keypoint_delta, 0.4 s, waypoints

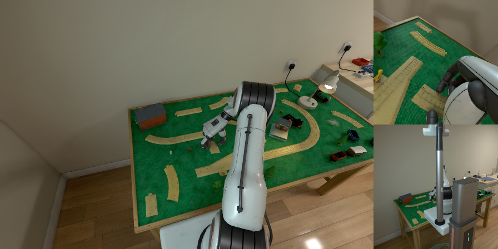R 151 825 591, 5 99 -14, -95 0 -32, 28, tips 24 32 155, 24 98 157, 9 64 89, -15 61 80, -31 60 72. Base. Head -16 47. Camera 1617, 0 73 68, 100 0 0

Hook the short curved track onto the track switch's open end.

R603500516474499482499500520t501510497i502490497m500500500r500501500l501500500 B500500500
